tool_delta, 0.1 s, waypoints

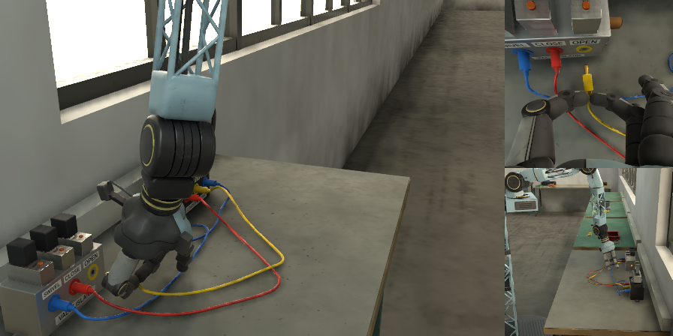R -189 471 762, -32 91 26, 48 -8 88, 0, tips 0 -12 159, 30 95 176, 0 11 159, -30 94 176. Camera 514, 0 34 94, 100 0 0

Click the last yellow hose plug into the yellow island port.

R503499501500500500501t500504497i500506497m500496498r500506497
